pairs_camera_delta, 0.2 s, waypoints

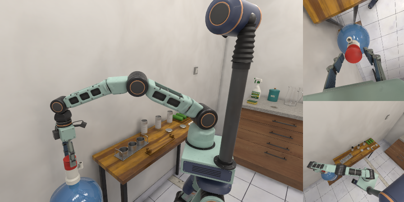R -402 283 819, -1 95 30, 66 23 -71, 76. Base. Camera 684, 1 -95 -30

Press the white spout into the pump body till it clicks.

position x=+4 y=-22 z=-2 rotation rx=+0.0 ry=-0.5 rz=-0.2 | base forward=+0 left=+0 turn_left=+0.0
